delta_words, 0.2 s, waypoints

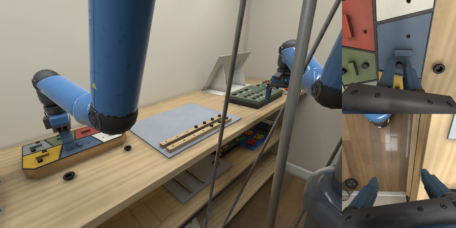R 471 275 731, 0 100 0, -78 0 62, 94. L -383 307 529, 0 100 0, 49 0 -87, 23. Base. Camera 364, -2 38 93, 100 6 0

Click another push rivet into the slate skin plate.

R right 0 L right 0 open 5 B500500500
